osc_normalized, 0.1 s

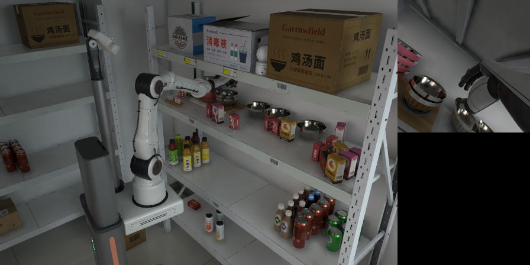R 741 293 157, 73 11 -67, 65 19 74, 34, tips 22 39 177, 34 94 178, 9 94 177, -14 57 94, -30 56 85. Camera -386 -1224 768, 46 78 -43, 85 -52 -3

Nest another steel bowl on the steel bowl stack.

[0.029, -0.087, -0.008, 0.013, -0.003, 0.018, 0.50, 0.000, 0.000, 0.000, 0.000, 0.000, 0.000, 0.000, 0.000, 0.000, 0.000, 0.000, 0.000, 0.000, 0.000, 0.000]
